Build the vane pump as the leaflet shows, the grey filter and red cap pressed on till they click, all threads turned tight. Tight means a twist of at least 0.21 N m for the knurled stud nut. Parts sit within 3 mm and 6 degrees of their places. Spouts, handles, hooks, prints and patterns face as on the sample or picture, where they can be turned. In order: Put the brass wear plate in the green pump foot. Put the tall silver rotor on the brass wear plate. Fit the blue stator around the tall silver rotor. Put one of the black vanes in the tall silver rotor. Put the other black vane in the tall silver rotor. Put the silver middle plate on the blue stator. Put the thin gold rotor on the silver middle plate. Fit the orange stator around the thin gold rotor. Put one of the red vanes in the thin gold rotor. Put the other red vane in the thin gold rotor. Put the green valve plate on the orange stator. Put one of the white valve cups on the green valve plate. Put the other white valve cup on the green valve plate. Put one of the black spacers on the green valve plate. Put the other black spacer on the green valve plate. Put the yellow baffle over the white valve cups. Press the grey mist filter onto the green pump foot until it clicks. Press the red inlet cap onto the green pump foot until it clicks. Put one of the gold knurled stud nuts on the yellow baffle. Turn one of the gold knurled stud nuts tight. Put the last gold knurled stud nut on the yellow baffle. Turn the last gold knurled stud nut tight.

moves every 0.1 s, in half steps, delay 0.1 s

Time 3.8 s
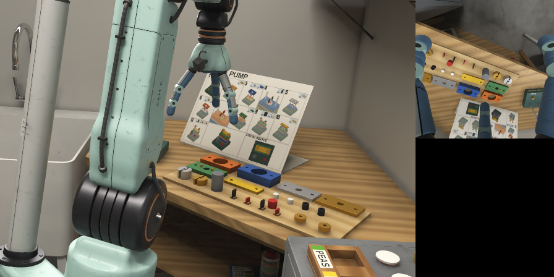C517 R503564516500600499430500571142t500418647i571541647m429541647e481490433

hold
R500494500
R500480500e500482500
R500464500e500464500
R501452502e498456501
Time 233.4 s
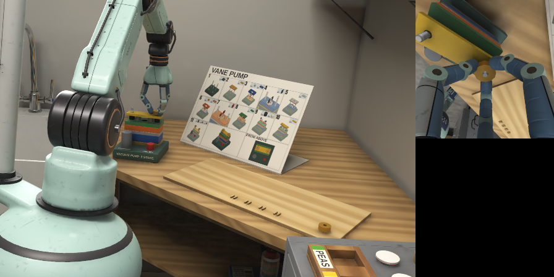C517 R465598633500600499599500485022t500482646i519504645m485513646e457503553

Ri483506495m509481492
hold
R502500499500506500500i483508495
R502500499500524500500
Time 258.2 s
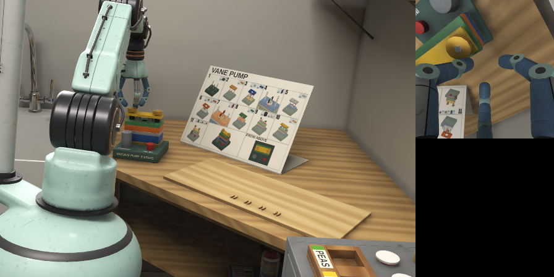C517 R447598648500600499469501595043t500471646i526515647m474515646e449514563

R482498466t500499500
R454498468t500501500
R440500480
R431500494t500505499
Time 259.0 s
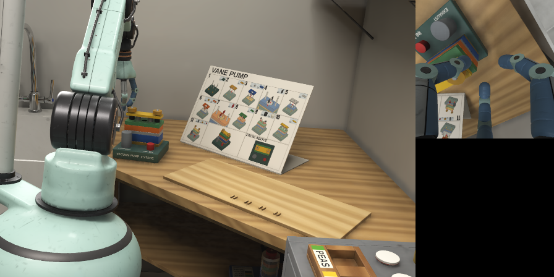C517 R435597643500600499469501595043t500471646i526515647m474515646e444510561

R558500521
R572502507t500496501
R553504486t500493502
R520500469t500497501
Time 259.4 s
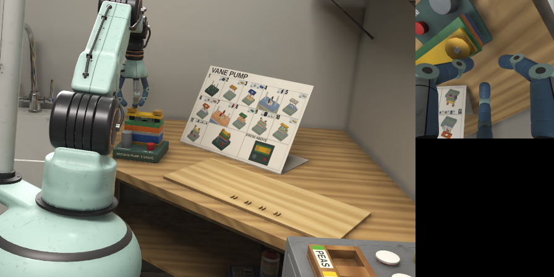C517 R446597648500600499469501595042t500472646i526515647m474515646e448515564

R485498450
R467500440t500501500
R475500459t500501500
R492500484
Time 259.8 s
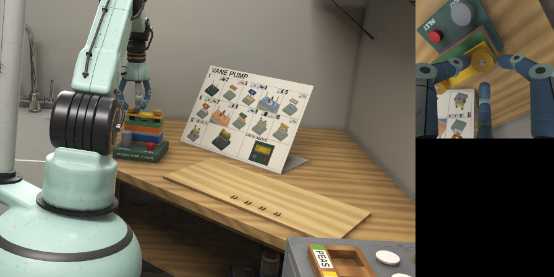C517 R445598638500600499469501595044t500469647i526515647m474515646e449505557

hold
hold
hold
Rt500505500i495497500m504498500
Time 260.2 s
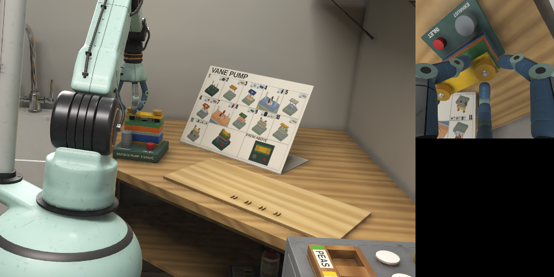C517 R444598636500600499469501595044t500470647i526515647m474515646e448504556

hold
Rt500505500i495497499m504498500
Rt500505500i495497499m504498500
Rt500505500i495497500m504498500
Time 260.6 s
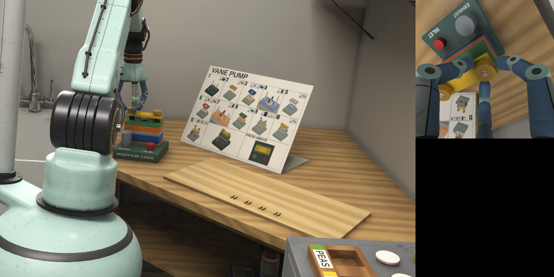C517 R444598636500600499469501595034t500475647i522512647m477513646e448504556

Rt500505500m504498500
Rt500505500i499499500m504498500
Rt500501500i500501500m501499500
Rt500504498i493496497m505497498
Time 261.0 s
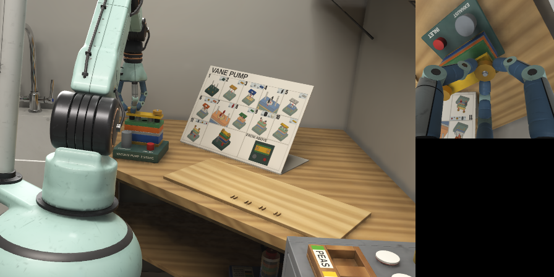C517 R444598636500600499469501595026t500480647i519511647m481511647e448504556

Rt500508496i488493494m510494495
R500502500500506500500i487493494
R501500502500536500500m510494495
R501500502500570500500i489494495
R500502500500596500500m508493496
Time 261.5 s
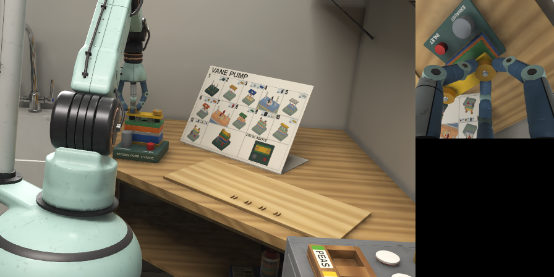C517 R444598636500600499487501599024t500481646i519508646m483512646e448504556

R498500501500612500500t500509496i485497494m508493496
R499500503500616500500t500511495i482499493m508491495
R501500502500618500500t500511495i482501493m509487494
R503500501502616499500i482504494m508484494
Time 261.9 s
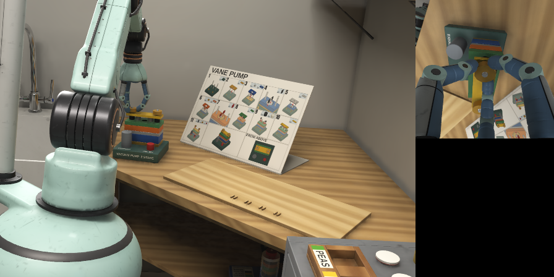C517 R444598637500600499564501577022t500482646i518503645m486515645e448504556

R503500501502616499500i481505493m507483493
R503500501500618500500i480507494m506481493
R504500499500618500500
R503500498500618500500i481510494m504478493
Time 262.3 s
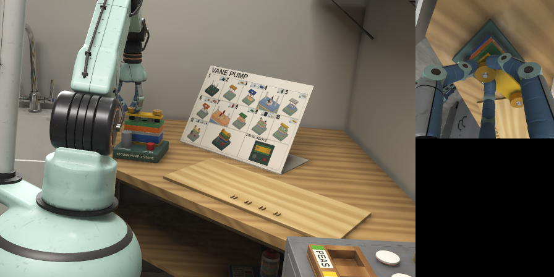C517 R444598637500600499600500502022t500482646i517500645m487518645e448504556

R500500493500618500500
R497498492500608500500t501512494i486506495
R496498493500590500500
R497500499500554500500t501514494i488497495m502480495
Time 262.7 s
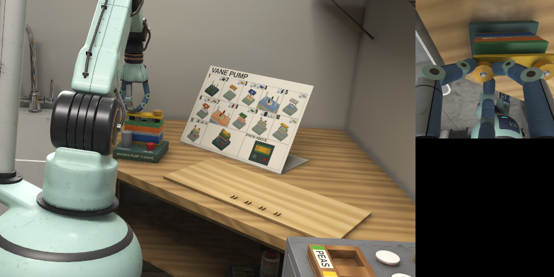C517 R445598637500600499570500429023t500479647i514512646m488515645e449504556

Rt501514494i488495495
R496500501500504500500t501514494i496491497m501481495
hold
Rt500511496i497494498m503488497
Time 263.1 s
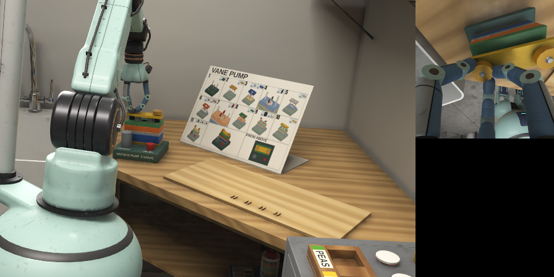C517 R445598636500600499558500418021t500478647i509514645m489515644e449504556

Rt500504498i499498499m501496499
Rt500499500i500501500m499500500
Rt500497500i502502500m496501500
Rt500496500i502502500m495500501
Rm496500500
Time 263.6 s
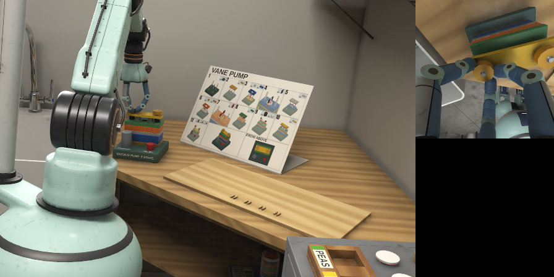C517 R444598636500600499557500418027t500476647i511516645m487517645e449504556

Rt500499500
Ri501499500
R500500500500496500500i501499499
R500500500500470500500m500499500
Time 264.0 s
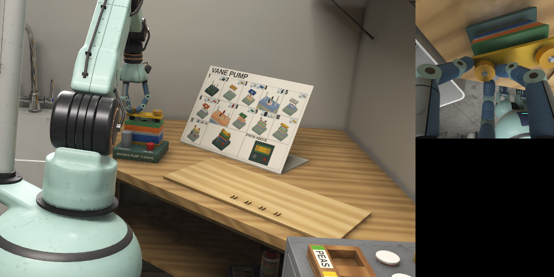C517 R444598637500600499558500418030t500474647i512517645m485517645e448504556

R500500500500440500500
R500500500500418500500
R500500500500408500500
R500500500500402500500
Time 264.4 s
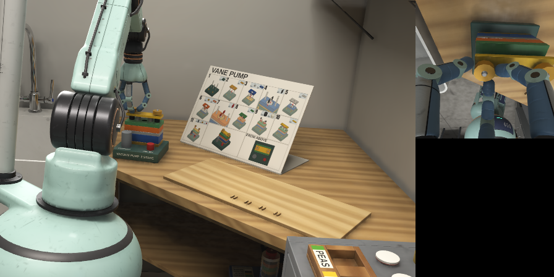C517 R444598636500600499585500447030t500474647i513517644m484516645e449504556

R500500500500400500500
R500500500500402500500i499500500
R500500500500404500500
R500500500500412500500
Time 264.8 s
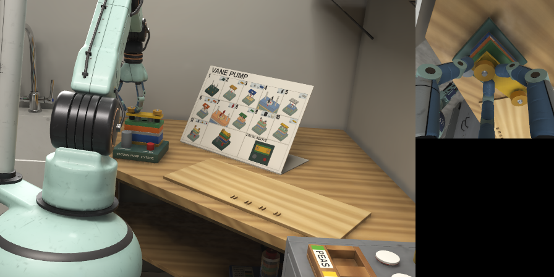C517 R444598637500600499598500518030t500474647i513517644m484516645e449504556

R500500500500428500500
R500500500500458500500
R500500500500484500500
hold
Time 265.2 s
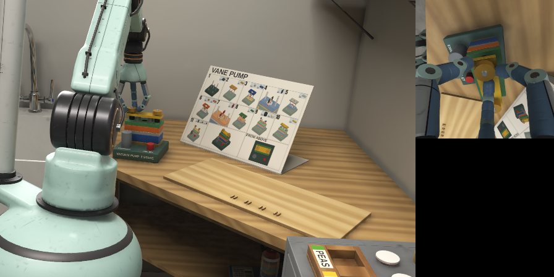C517 R444598637500600499576501564030t500474647i513517644m484516645e449504556

hold
Rt500506500i504492502m498494502
hold
Rt500506500i507495502
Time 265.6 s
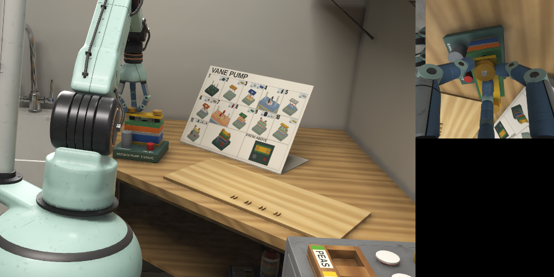C517 R444598637500600499576501565027t500478647i517514646m482512646e449504556

Rt500500499m503496500
Rt500500499m504497500
Rt500505498i495497498m503498498
Rt500510497i490494496m507496496
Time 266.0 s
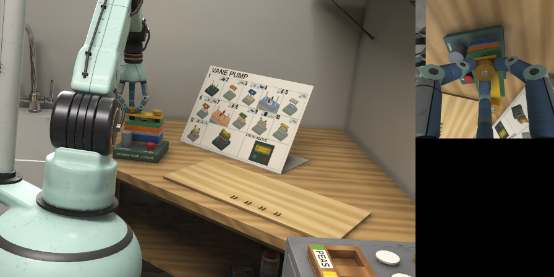C517 R444598636500600499576501565027t500478647i520511647m483510647e449504556

Ri492495497m505497497
R500500500500504500500i492495497m507495497
R501500502500524500500t500509497i491494496m509494496
R501500502500546500500t500510496i490494495m510493495
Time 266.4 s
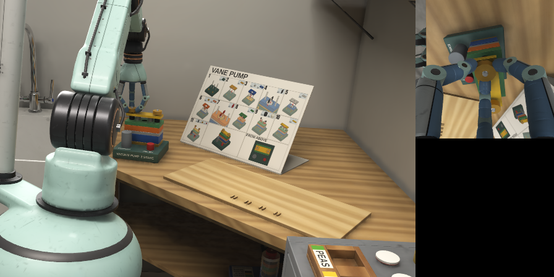C517 R444598636500600499578501563024t500480647i518510646m483510646e449504556

R500500500500560500500m509493495
R500500500500568500500i489497495m508492495
R500500500500566500500t500510496i486498495m508489495
R500500500500556500500t500511495i484500494m508486493
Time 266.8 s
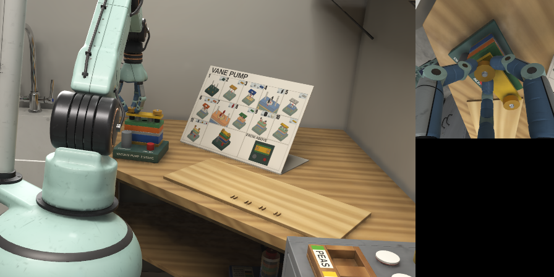C517 R444598637500600499599500517023t500481647i520505646m487515646e449504556

R500500500500534500500t500513494i482500493m508483492
R500500500500512500500m506482493
Rm505481493
Ri483499493m504480493
